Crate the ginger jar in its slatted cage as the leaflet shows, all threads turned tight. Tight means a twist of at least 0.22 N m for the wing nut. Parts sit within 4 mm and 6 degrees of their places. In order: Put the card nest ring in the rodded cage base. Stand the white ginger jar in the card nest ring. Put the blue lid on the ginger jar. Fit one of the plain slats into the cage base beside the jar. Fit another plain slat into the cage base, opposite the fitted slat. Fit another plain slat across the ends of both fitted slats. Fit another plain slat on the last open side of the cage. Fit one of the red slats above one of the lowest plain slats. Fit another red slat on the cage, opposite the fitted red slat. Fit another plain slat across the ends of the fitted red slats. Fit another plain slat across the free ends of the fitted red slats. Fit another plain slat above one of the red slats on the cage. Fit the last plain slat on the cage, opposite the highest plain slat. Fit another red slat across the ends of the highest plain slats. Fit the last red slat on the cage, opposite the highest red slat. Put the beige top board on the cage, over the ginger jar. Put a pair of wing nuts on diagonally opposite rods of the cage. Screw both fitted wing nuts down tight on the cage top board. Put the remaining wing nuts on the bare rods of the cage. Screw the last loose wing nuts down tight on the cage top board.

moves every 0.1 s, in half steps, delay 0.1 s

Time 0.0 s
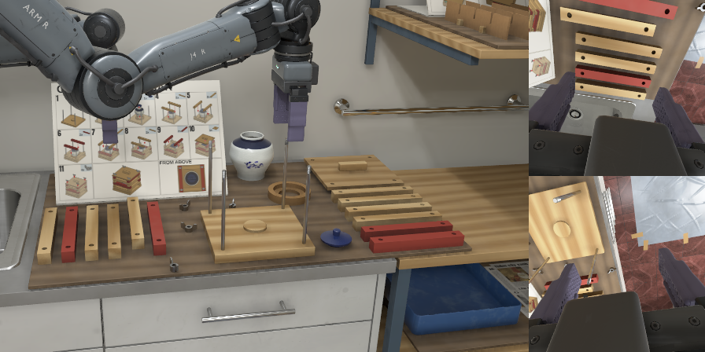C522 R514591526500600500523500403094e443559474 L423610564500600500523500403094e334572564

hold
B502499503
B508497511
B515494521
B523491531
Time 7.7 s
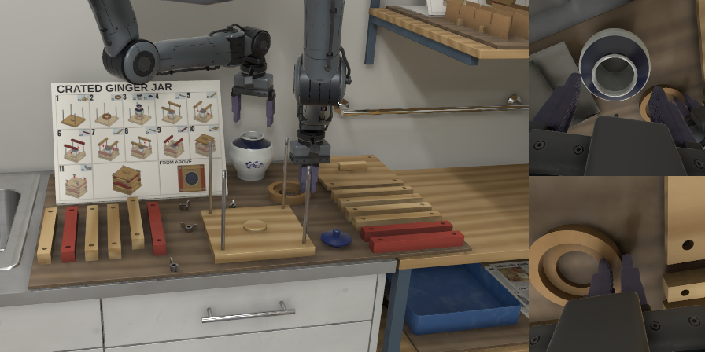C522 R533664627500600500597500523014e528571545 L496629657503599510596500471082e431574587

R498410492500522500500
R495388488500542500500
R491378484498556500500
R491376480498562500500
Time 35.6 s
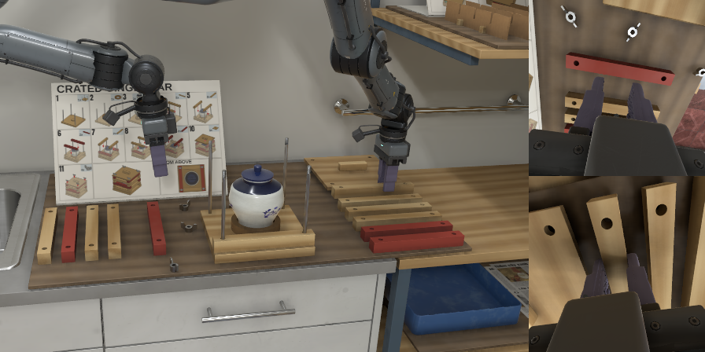C522 R584659627499600500524500403025e547561557 L447633572510599503524500403031e356556555

R476444461
R468442452
R461432440
R454424426
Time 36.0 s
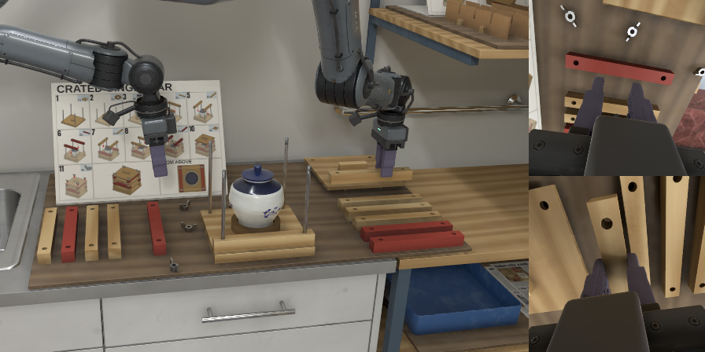C522 R579647620500600501524501403025e539572541 L447633572510599503524500403031e356556555

R448422417498500500500
R448420419
R448420419
R446422421
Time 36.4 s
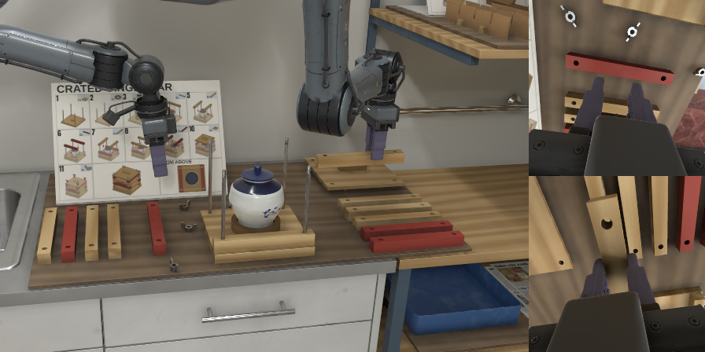C522 R568629603500600501524501403025e530578521 L447633572510599503524500403031e356556555

R438430425
R423442432
R402466449e479494435
R386486466
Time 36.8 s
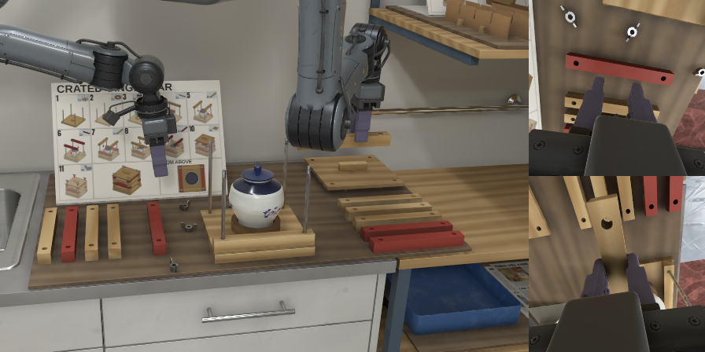C522 R556615588500600501524501403025e525579503 L448633572510599503524500403031e356556555

R377496476
R377500478
R379500478
R389500480
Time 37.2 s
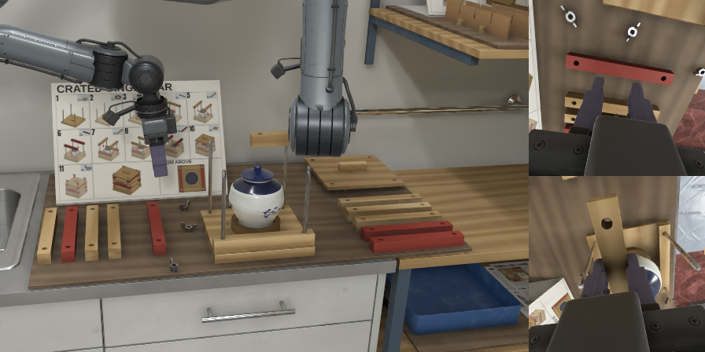C522 R528611580501600500523500403025e525577492 L447633572510599503524500403031e356556555

R415502486
R442502491
R472502495
hold
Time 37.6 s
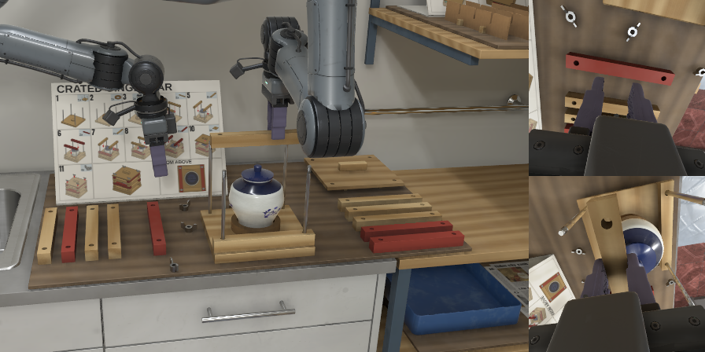C522 R509611577500600500523500403025e529577491 L447633572510599503524500403031e356556555

R498500500
hold
R498500508
R495500528
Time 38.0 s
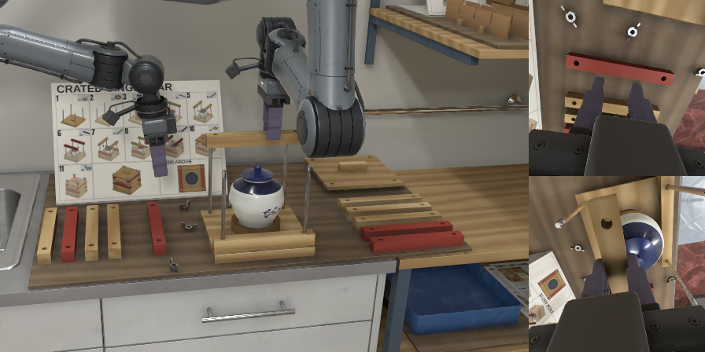C522 R507611576500600500523500403025e529577491 L447633572510599503524500403031e356556555

R488500545
R483500555
R483502553
R488508539
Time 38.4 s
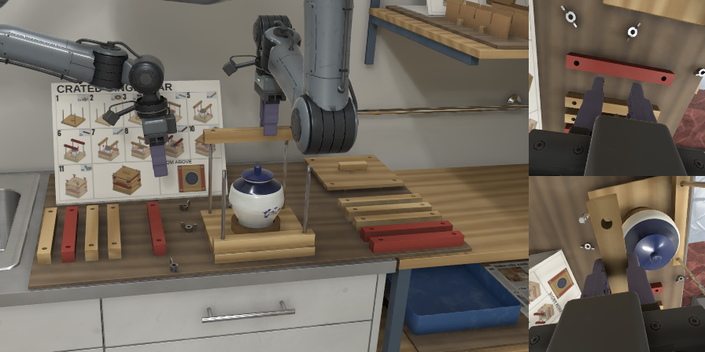C522 R506611583500600500523500403025e527579500 L447633572510599503524500403031e356556555

R495512524
R498514508
R500512502
R500508500
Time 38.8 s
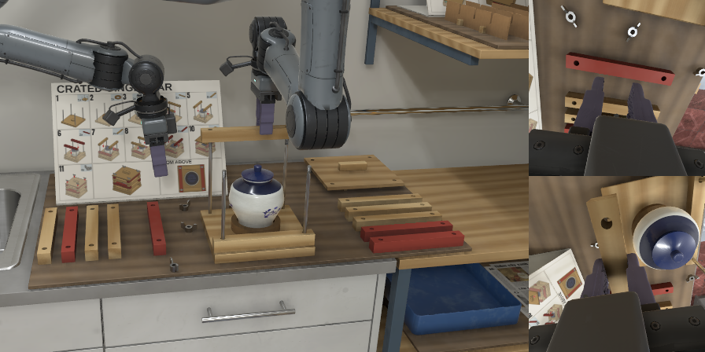C522 R503614591500600500524500403025e525579505 L447633572510599503524500403031e356556555

hold
hold
R500526500
R500556500
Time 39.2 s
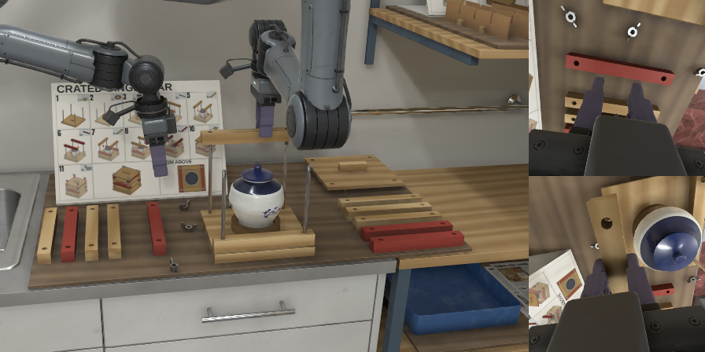C522 R503615591500600500524500403025e525579505 L447633572510599503524500403031e356556555

R500582500
R500596500498500500500
R500602500494500500500
R500600500492500498500
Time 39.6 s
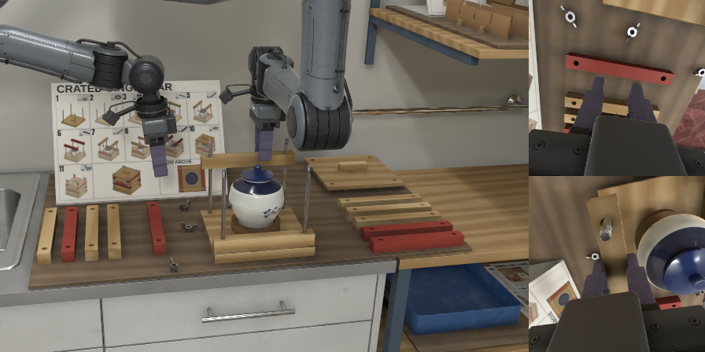C522 R503629591500600499524499403025e525579504 L447633572510599503524500403031e356556555

R500590500494500498500
R500574502496500500500
R500554502496500500500
R500536502498500500510
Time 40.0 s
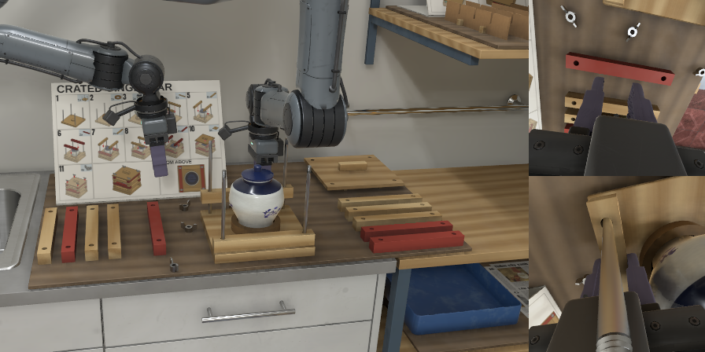C522 R503651591502600494524494403025e524579509 L447633572510599503524500403031e356556555

R500518502500500500506
hold
hold
hold
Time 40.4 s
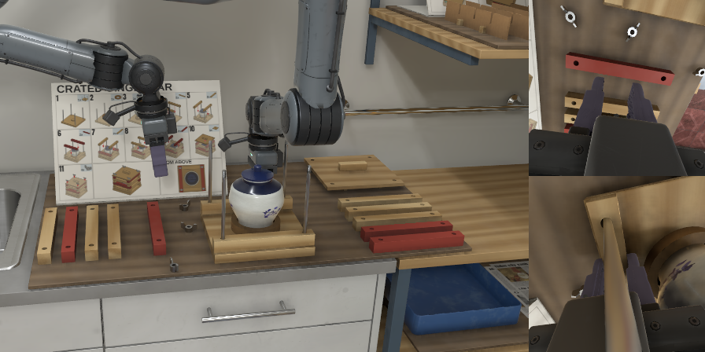C522 R503658591502600492524492403025e523579510 L447633572510599503524500403031e356556555

hold
hold
hold
R500494500
R500470500
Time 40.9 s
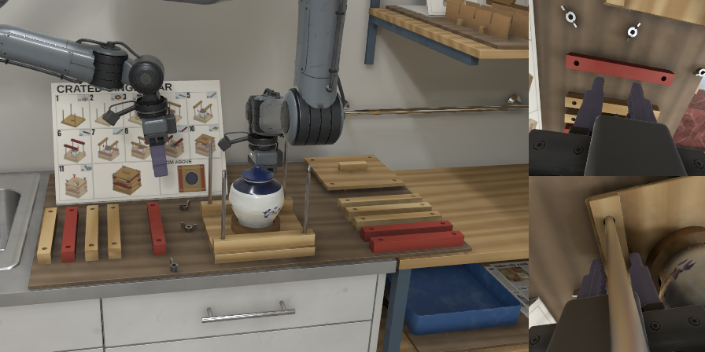C522 R503657591502600492524492403031e523579510 L447633572510599503524500403031e356556555

R500444500
R498436504502500500500
R498432510504500500500
R497412514504500500500
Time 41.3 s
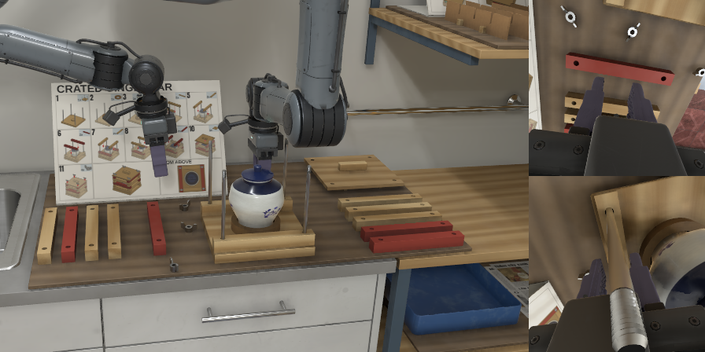C522 R503645592501600494524494403031e524579508 L447633572510599503524500403031e356556555

R495394518506500502505
R491386526506494502500e489500515
R482392533506482500500
R469424551506460498500
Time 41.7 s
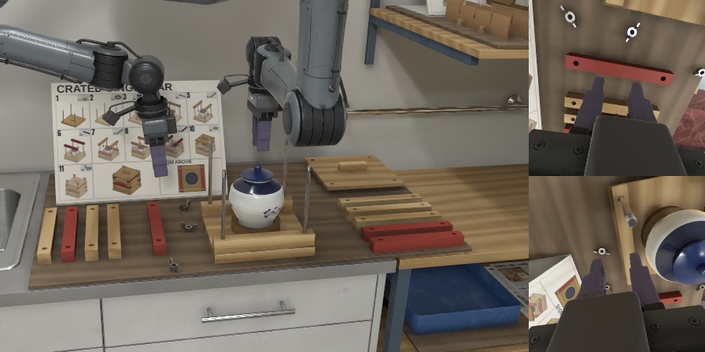C522 R501622597500600499527499404032e524579509 L447633572510599503524500403031e356556555

R459464562502440498500
R461488560502432498500
R477502551502430498500
R510518533502430498500
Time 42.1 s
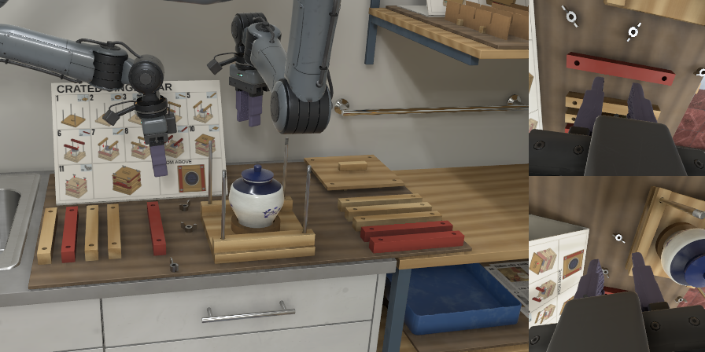C522 R494614609502600502567500426036e519578522 L447633572510599503524500403031e356556555

R539526518504432498500
R560532503504432498500
R570532499504430500500
R574534498504430500500
